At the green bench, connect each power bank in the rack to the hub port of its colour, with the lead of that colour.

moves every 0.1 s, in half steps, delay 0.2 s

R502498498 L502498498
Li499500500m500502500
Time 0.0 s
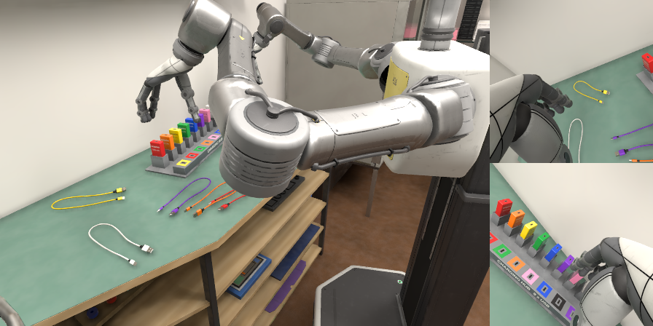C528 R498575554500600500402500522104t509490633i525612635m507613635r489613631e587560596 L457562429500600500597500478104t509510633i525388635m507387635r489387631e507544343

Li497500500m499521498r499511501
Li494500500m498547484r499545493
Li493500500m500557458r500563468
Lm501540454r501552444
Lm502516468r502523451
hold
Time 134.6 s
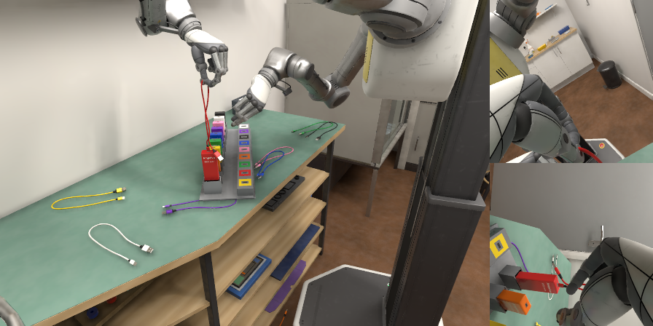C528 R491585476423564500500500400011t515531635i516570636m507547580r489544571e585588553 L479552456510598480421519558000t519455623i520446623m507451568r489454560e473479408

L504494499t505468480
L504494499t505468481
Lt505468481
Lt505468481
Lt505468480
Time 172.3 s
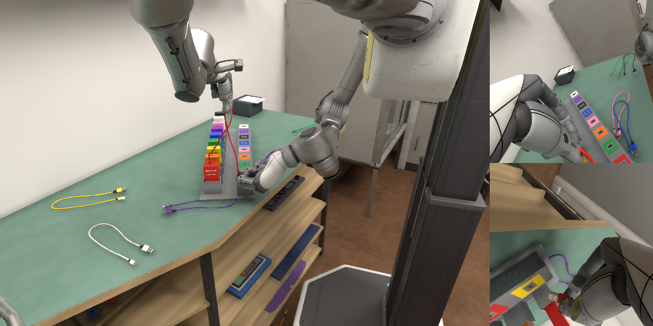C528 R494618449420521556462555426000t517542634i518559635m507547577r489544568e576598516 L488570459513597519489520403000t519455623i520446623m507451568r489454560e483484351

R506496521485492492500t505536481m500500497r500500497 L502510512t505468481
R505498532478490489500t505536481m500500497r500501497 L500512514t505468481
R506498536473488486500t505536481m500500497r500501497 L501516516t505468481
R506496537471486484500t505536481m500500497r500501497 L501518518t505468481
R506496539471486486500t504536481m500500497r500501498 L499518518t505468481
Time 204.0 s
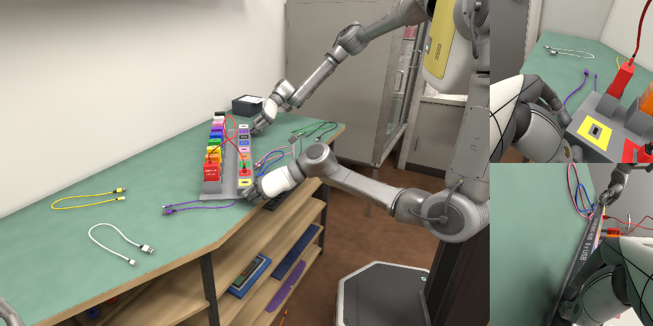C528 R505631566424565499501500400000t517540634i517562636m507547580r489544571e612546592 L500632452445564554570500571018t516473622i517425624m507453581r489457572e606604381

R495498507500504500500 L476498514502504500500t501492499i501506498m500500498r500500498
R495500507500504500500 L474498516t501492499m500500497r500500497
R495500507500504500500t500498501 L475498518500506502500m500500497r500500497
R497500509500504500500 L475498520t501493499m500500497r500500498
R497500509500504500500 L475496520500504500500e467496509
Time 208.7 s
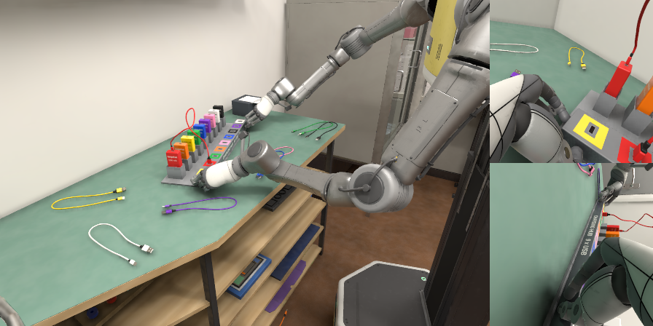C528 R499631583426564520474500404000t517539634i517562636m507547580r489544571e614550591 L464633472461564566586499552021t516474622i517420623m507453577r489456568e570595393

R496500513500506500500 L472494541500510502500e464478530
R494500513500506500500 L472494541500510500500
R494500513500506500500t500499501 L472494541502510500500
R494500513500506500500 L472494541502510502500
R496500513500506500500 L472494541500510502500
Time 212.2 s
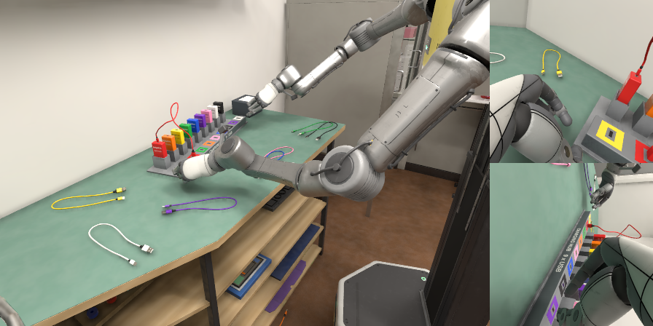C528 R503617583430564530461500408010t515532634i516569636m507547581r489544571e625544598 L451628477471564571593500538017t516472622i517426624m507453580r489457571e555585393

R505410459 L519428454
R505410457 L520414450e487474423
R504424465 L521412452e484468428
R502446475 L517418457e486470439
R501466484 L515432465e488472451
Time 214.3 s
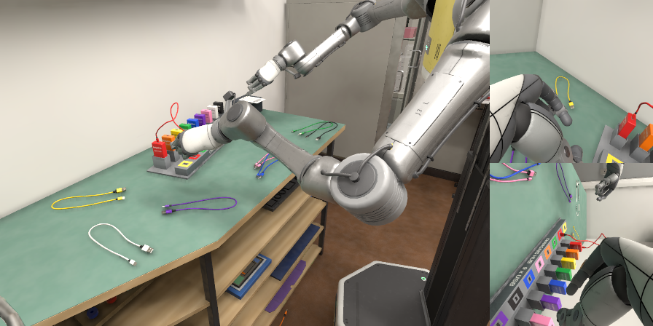C528 R504591571430564530461500408010t515532634i516569636m507547581r489544571e626526603 L458597459472564571593500537017t516472622i518426624m507453580r489457571e552576365

Re494502503 Le490510500
Re494502503 Le488512500
R502494500e494500503 Le488512500
Re494500503 L502496498e488516500
Re494502503 Le486518498
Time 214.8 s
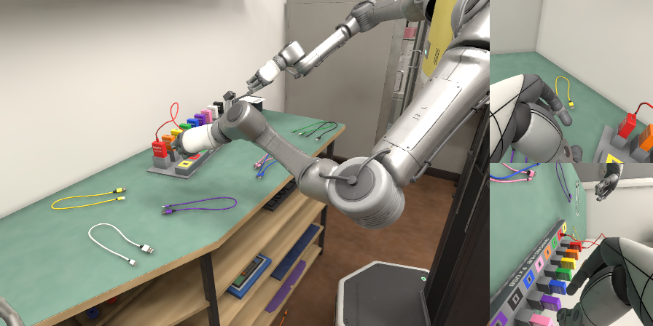C528 R504590571430564530461500408010t515532634i516569636m507547581r489544571e626526604 L458597459472564571593500537017t516472622i518426624m507453580r489457571e551578364

Re494502503 Le484518499
Re494502501 Le484520499
Re494502501 Le482520499
Re494502501 Le482522499
Re494500501 Le482522499
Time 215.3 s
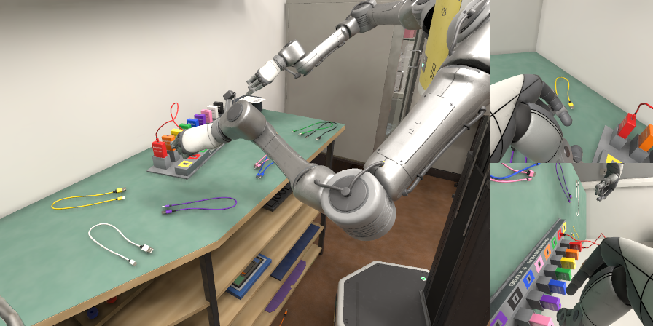C528 R504590571429564530461500408010t515532634i516569636m507547581r489544571e626527605 L458597459471564571593500537017t516472622i518426624m507453580r489457571e548583363

Re494500499 Le482522501
Re496502499 Le482522501
Re495502497 Le482520501
Re495502497 Le482520501
R502498498e495502497 Le482520501
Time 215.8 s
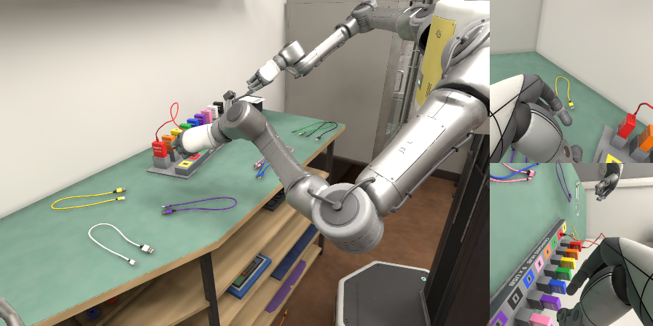C528 R504590571429564530461500408010t515532634i516569636m507547581r489544571e626527605 L458597459471564571593500537017t516472622i518426624m507453580r489457571e544590361

Re495500495 Le484520503
Re495500495 Le486516502
Re495500495 Le488514502
Re495502495 L502500500e488512504
Re495502497 Le490510504
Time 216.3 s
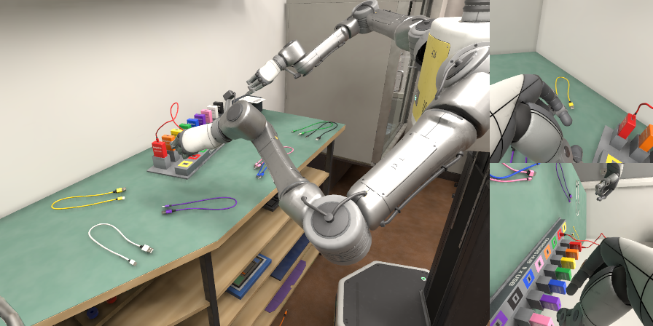C528 R504590571430564530461500408010t515532634i516569636m507547581r489544571e627527604 L458597459471564571593500537017t516472622i518426624m507453580r489457571e540595361

R502500498
Re493500497 Le496506503
hold
hold
L502498498
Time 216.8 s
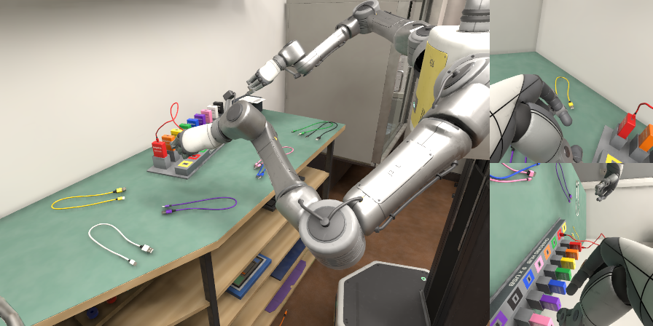C528 R504590571430564530461500408010t515532634i516569636m507547581r489544571e627528604 L458597459471564571593500537017t516472622i518426624m507453580r489457571e538598361

hold
hold
L500498500i500501500
L497490507498504500500t501496500i501504500
L490480516496510499500t501494499i501506498r500500499
L481466530494516499500t500499500i500501500r500500501
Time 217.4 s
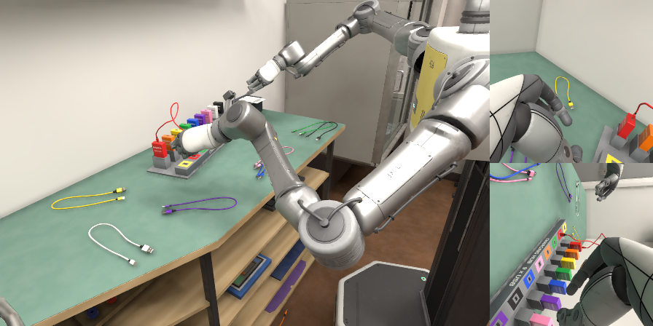C528 R504590571430564530461500408010t515532634i516569636m507547581r489544571e627527603 L458597459471564571593500537017t516472622i518426624m507453580r489457571e538598361

L473450545492522499500t500499500i500501500r500500501
L465436558488528498500t500492498i501508498m500500498r500500498
L460428565486532498500t500499500i500501500m500500501r500500499
L458424568486534498500m500500501
L460430567486534498500r500500501
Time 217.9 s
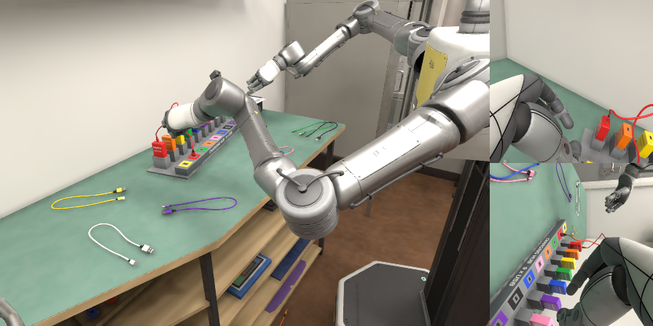C528 R504590571430564530461500408010t515532634i516569636m507547581r489544571e627528603 L452587470485570570598501520008t517467622i518432623m507453579r489457571e528585368

L468442562490530500500
L477462555492522499500
L485490545494514501500
L494514535496508501500e493488542
L500528526
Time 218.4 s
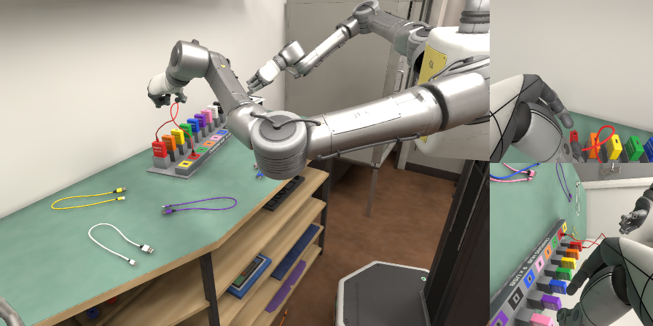C528 R504590571430564530461500408010t515532634i516569636m507547581r489544571e627527603 L443572488506578563600500491010t517468622i518431623m507453580r489457571e517564386

L503528518
L504524512
L503514508
L502506502
hold
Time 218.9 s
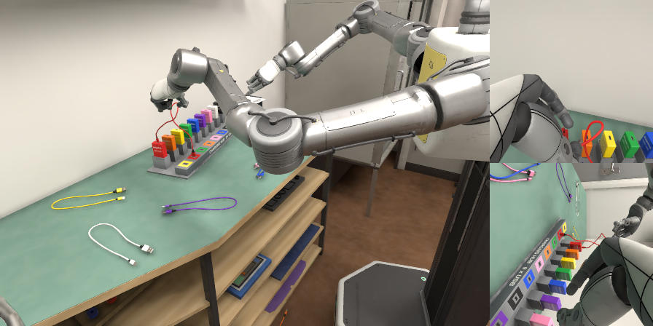C528 R504590571430564530461500408010t515532634i516569636m507547581r489544571e627527603 L442578496508579561599500488010t517468622i518431623m507453580r489457571e516565393

hold
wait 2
L502504502
L503510508
L504516513
L505522515
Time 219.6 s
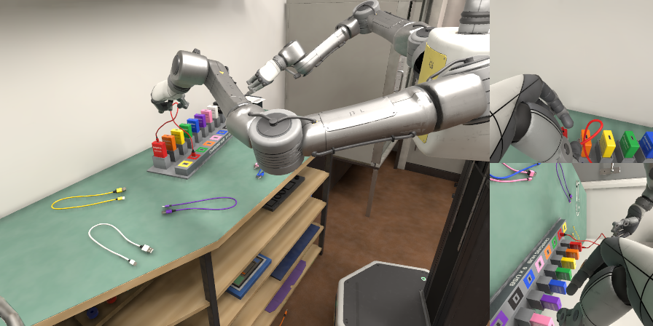C528 R504590571430564530461500408010t515532634i516569636m507547581r489544571e627527603 L442579496508579561599500488010t517468622i518431623m507453580r489457571e516566393

L504520513
L503514508
L502506502
hold
hold
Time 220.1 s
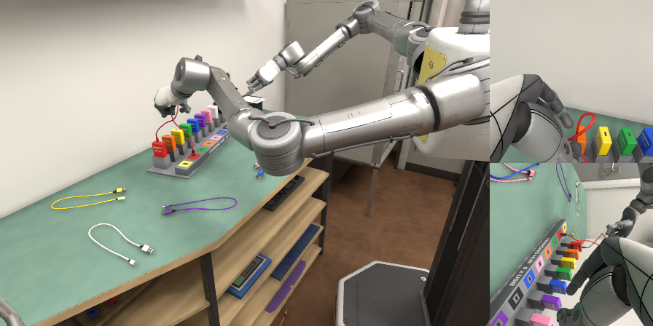C528 R504591571430564530461500408010t515532634i516569636m507547581r489544571e627527603 L443584500508579561599500488010t517468622i518431623m507453580r489457571e517568397

Lt500499500i500501500
Lt500498500
Lt500492498i501508497m500500498r500500498
Lt500498500i500502500m500499500r500500501
L504498497t500495499i501505499m500500499r500500499
Lt499502501i499498502m500500501r500500501
Lm500500501
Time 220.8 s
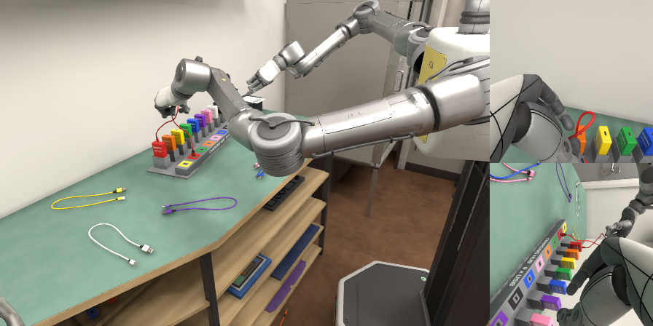C528 R504590571430564530461500408010t515532634i516569636m507547581r489544571e627528603 L443585500508579561599500488003t518463621i519435622m507453579r489457570e517569397

Lt500501501i500500501
Lt501496500i501505500
Lt501496500
Lt500496500i500505500
Lt501496500i500505500
Lt500496500i500505500
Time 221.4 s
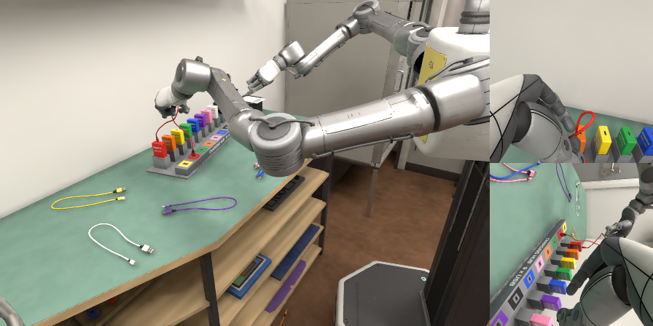C528 R504590571430564530461500408010t515532634i516569636m507547581r489544571e627528603 L443585500508579561599500488001t518462622i519437624m507453580r489457571e517569397

Lt501496500i501505499
L499500492t501496500i501505499
L495506483t501496500i501505499
L491512471t501495500
L486516462t501494499
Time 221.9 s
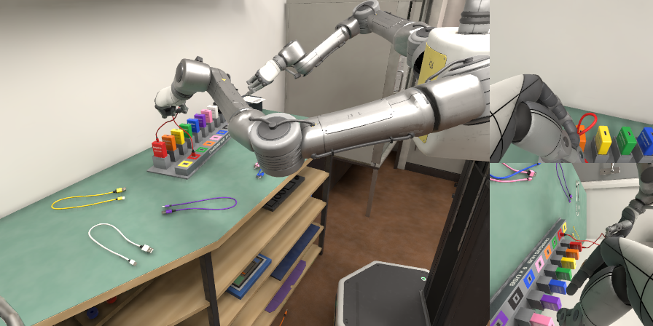C528 R504590571430564530461500408010t515532634i516569636m507547581r489544571e627528603 L443585500508579561599500488000t519456622i520444624m507453580r489457571e517569397

L480522453502500500500t501493497i501507496
L479526445t502482491i503518488m500500497r500500498
L479526445t504471482i506527478r500500497
L479528447502500502500t505468480i507530475m500500496r500500497e504506475
L480532453t505468480m500500497r500500497
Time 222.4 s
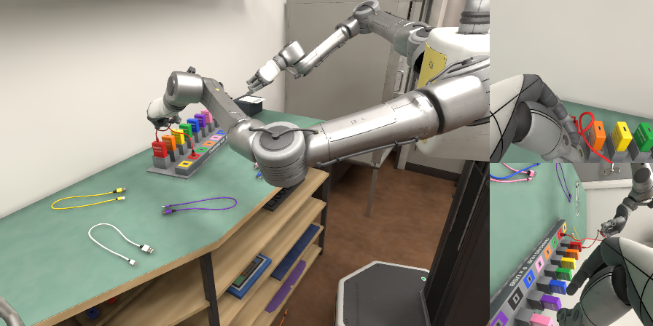C528 R504590571430564530461500408010t515532634i516569636m507547581r489544571e627528603 L438591490508578561599500488000t519455623i520444625m507453579r489457571e518572390

L479536457502500500500t504468480m500500497r500500497
L483540468t504468480m500500497r500500497
L484542474t504468480m500500497r500499497
L484544478t504468480m500500497r500499497
L485544480t504468480m500500497r500499497
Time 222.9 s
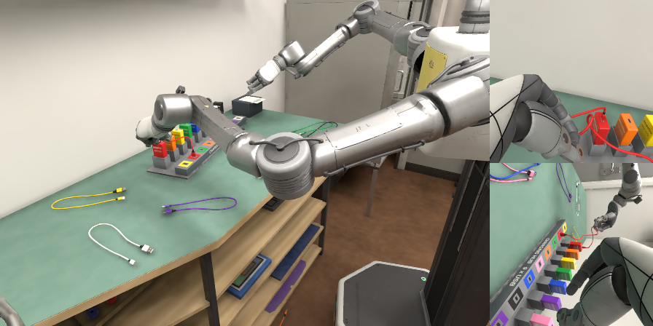C528 R504590571430564530461500408010t515532634i516569636m507547581r489544571e627528604 L432600478508577563599500487000t519455623i520444625m507453574r489456566e520574384

L485544482502500500500t504468480m500500497r500499497
L485544480t504468480m500499497
L487540482t504468480r500499499
L489534484t504468480r500499499
L492524487t504468480
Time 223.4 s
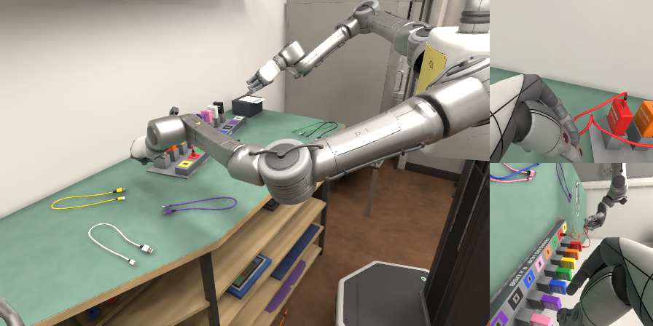C528 R504590571430564530461500408010t515532634i516569636m507547581r489544571e627528604 L427613473509577563599500487000t519455623i520444625m507452569r489455561e521579386

L496514490500498500500t504470481i507529475
L499506492t502479487i504520484m500500502r500501502
Lt499500496i500500495m500502507r500501506
Lt498516499i498484499m500501507r500501508
Lt497518500i497481500m500501508r500500507
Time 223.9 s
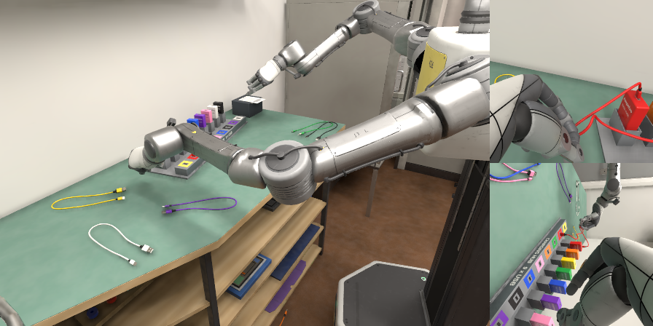C528 R504590571430564530461500408010t515532634i516569636m507547581r489544571e627528604 L424619472509577564599500487000t519455623i520444625m507452568r489454560e521580388

Lt497519501i497481502m500501504r500501505
Lt499507500i499494500m499500504r500501503
Lt500501500r500501502
Lt500498500i500503500m500499502
Lt500498500
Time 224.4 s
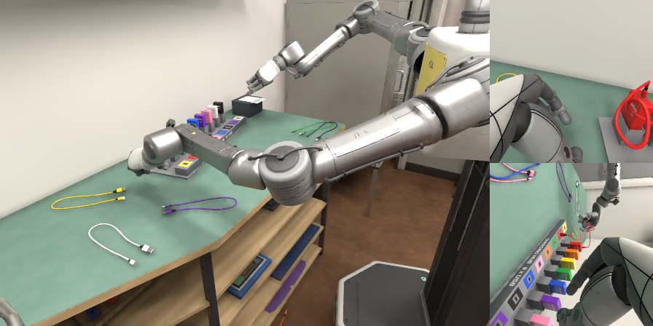C528 R504590571430564530461500408010t515532634i516569636m507547581r489544571e627528603 L424619471508577563599500488020t516475622i517424624m507454579r489456570e521580388

Lt500502500i500498500
Lt499506500i499494500
Lt498509501i499490501
Lt498511505i499489505
Lt498510507i500490507
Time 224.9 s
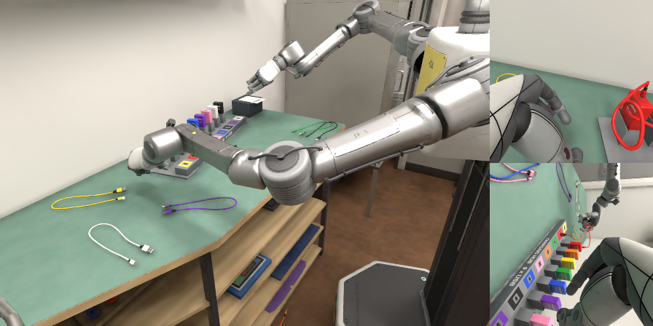C528 R504590571430564530461500408010t515532634i516569636m507547581r489544571e627528603 L424619471508577563599500487023t515477622i517422624m507453580r489456571e521580388

Lt498508506i500494506
Lt499504503
Lt499503501
Lt500500501
Lt500499500
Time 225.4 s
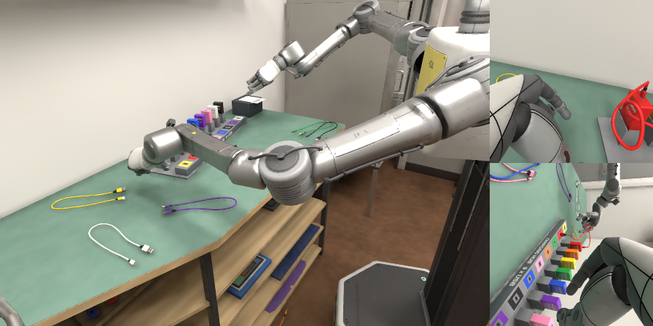C528 R504590571430564530461500408010t515532634i516569636m507547581r489544571e627528604 L424619471508577563599500487042t512489630i516409632m507453580r489456571e521580388

hold
hold
L503490495
L503480493
L502468489
L502456486
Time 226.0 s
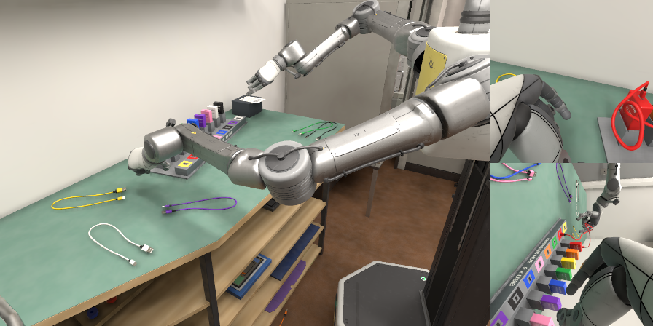C528 R504590571430564530461500408010t515532634i516569636m507547581r489544571e627528604 L424619471508577563599500488041t513488630i516410632m507453580r489456571e521580388

L503446481e493472483
L507444479t500499498i500501498e496472476
L517452467498500500500t501496495i500505495
L529464455496500501500t502493492i500508492
L545482442492500501500t502491494i501509494
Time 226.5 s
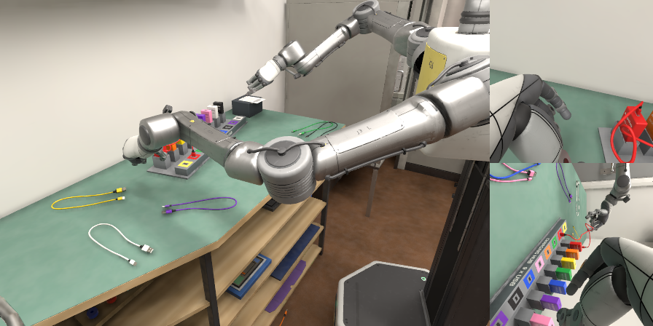C528 R504590571430564530461500408010t515532634i516569636m507547581r489544571e627528603 L424607467508577563599500488040t513488630i516410631m507453580r489456571e520575382

L559496429490500502500t502490497i501509497
L567506424490500500500i501510500
L570510422490500500500t501495500i501511500
L570512422490500500500i500505500e543496416
L572512419490500500500t501496500i501505500e545488418
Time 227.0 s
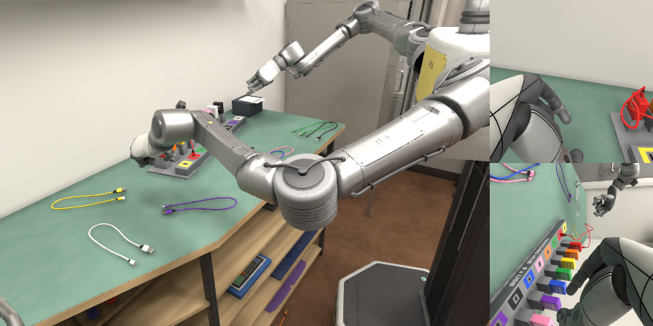C528 R504590571430564530461500408010t515532634i516569636m507547581r489544571e627528603 L435603453506581558599501489023t515477622i517423623m507453580r489456571e527575360

L572512421489500498500e548482421
L570512422488500498500t501496500
L570514422488500500500t501495500
L570514420488502500500t501495500
L572512419488500500500t500499500i500503499
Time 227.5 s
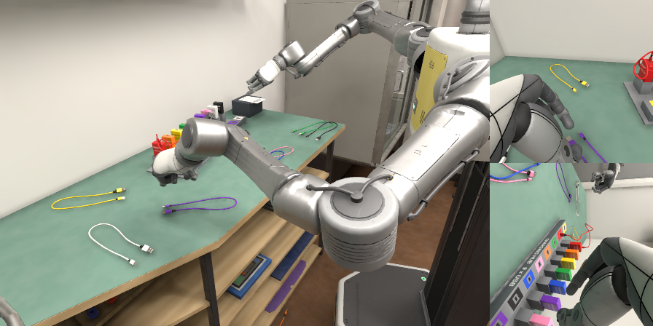C528 R504590571430564530461500408010t515532634i516569636m507547581r489544571e627528603 L456607429505587548600500490012t516471622i519432624m507453580r489456571e541572337

L572512421488500500500t500495498i501507497m500500498r500500498
L570512422489500498500t500499500i500501500m499500500r500501500
L570512422489500498500i499498501r500500501
L570512422488500500500m500500501r500500501
L572516421488500500500
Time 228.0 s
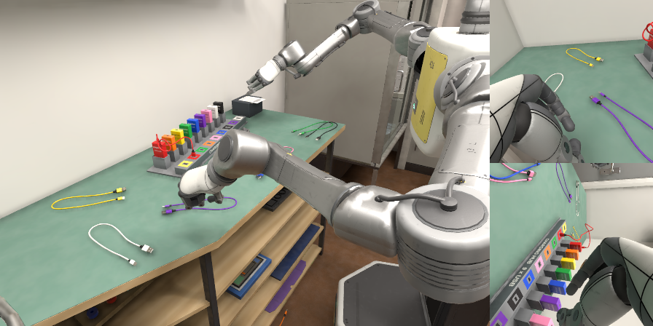C528 R504590571430564530461500408010t515532634i516569636m507547581r489544571e627528603 L475611407504592539600500491003t517464621i519437622m507453579r489456570e559562318

L570522430488500500500i500499500e558432472
L566534443488498500500e547448480
L564550457488498500500
L562566470488500500500
L560576480488500500500
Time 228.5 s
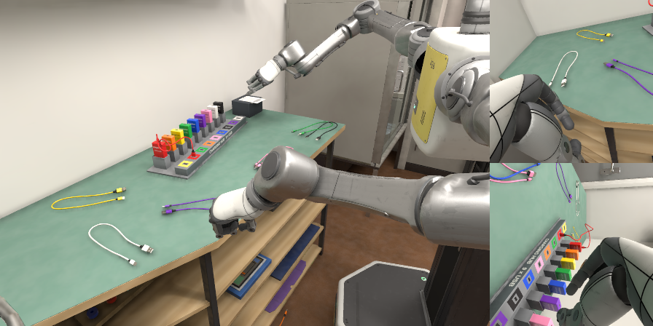C528 R504590571430564530461500408010t515532634i516569636m507547581r489544571e627528603 L493617387502596528600500492006t517465622i518433624m507453580r489456571e577545307

L559584488488500500500
L558586493488498500500
L558588493488498500500
L558588493488498500500
L557588491488500502500
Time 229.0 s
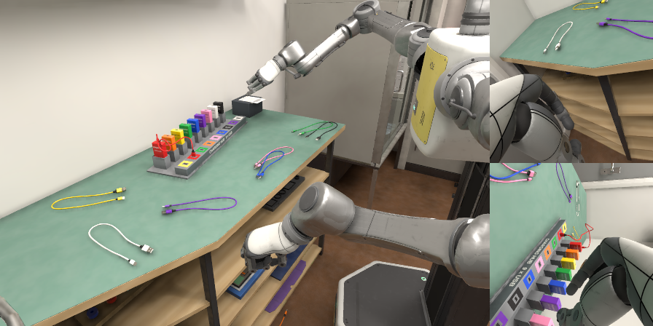C528 R504590571430564530461500408010t515532634i516569636m507547581r489544571e627528603 L509638381501599517600500493006t517465622i518433624m507453580r489456571e585557305

L559588490488500502500e538572508
L558586493488498500500
L550578494490498500500
L544566495492500499500
L532546495494500501500
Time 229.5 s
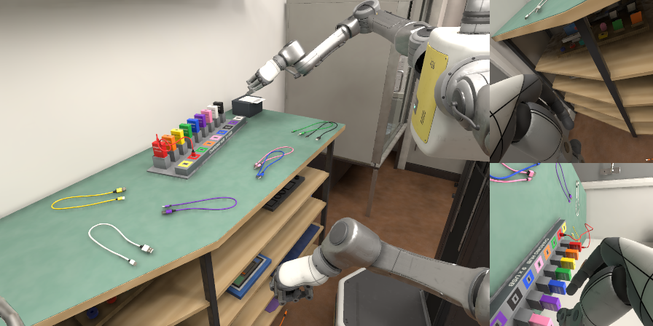C528 R504590570430564530461500408010t515532634i516569636m507547581r489544571e627527603 L525663378500600505600500494006t517465622i518433624m507453580r489456571e596578306

L522530496496500501500
L510514498
hold
hold
hold
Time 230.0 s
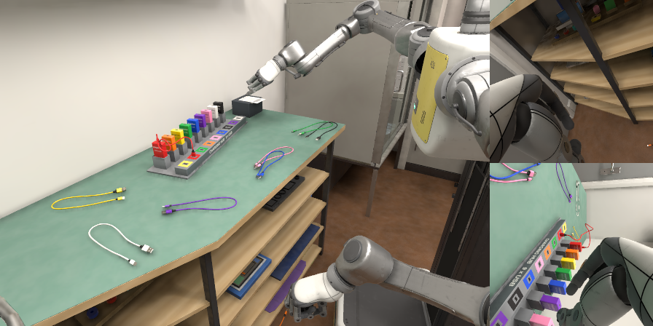C528 R504590571430564530461500408010t515532634i516569636m507547581r489544571e627528603 L532675377500600500600500494006t517465622i518433624m507453580r489456571e602588308

hold
hold
L500498502
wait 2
L502498500
hold
B499500497
B496502490
B491504479
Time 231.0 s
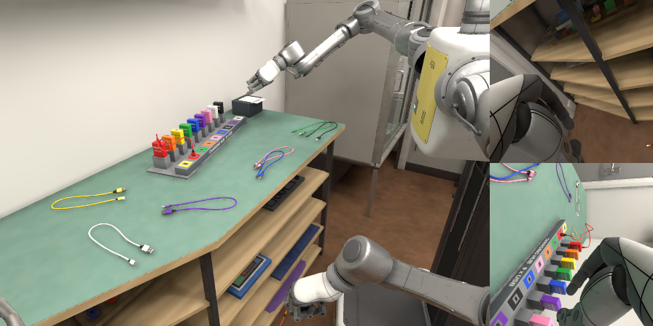C528 R504590571430564530461500408010t515532634i516569636m507547581r489544571e627528603 L532675377500600500600500495006t517465622i518433624m507453580r489456571e602588308

B486506467
B482507457
B479509448
B476511440
B473512434
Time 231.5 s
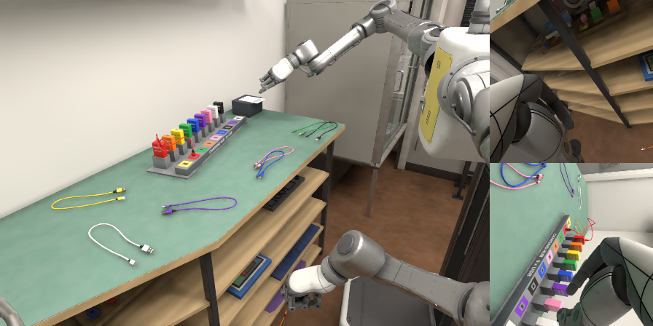C528 R521590580433564537452500412010t515532634i516569636m507547581r489544571e647527601 L530674385500600500599500485006t517465622i518433624m507453580r489456571e594587309

B471513428
B470514425
B469515423
B469515423
B469514424
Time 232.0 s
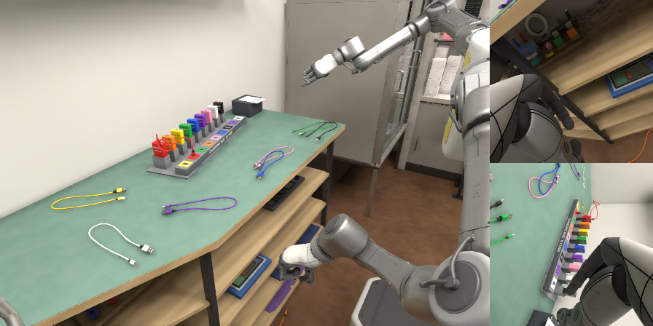C528 R572590597445564553431500428010t515532634i516569636m507547581r489544571e698528585 L530674406500600500592500460006t517465622i518433624m507453580r489456571e571588317

B471513428
B473512434
B476511440
B479510448
B483508457
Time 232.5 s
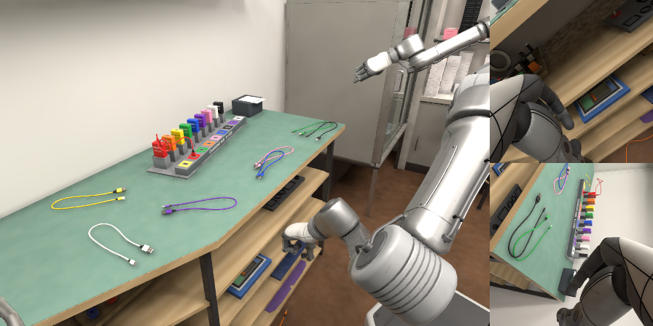C528 R629590600462564566413500450010t515532634i516569636m507547581r489544571e747528553 L536674428500600500577500436006t517465622i518433624m507453580r489456571e550588331

B487505468
B491503478
B496502489
hold
hold
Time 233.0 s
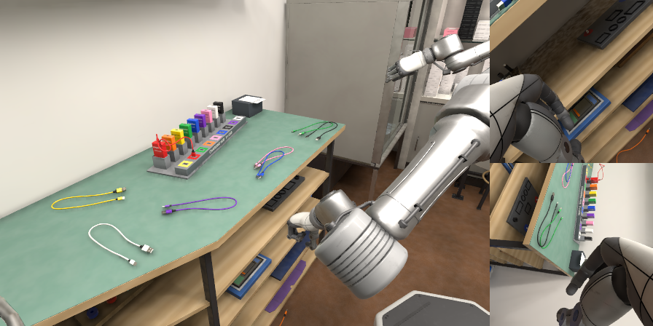C528 R658590594472564571407500463010t515532634i516569636m507547581r489544571e768528531 L541675438500600500566500425006t517465622i518433624m507453580r489456571e541588341

hold
hold
hold
R502500498 L502500498
R500506500e496508503 L500506500e498508502
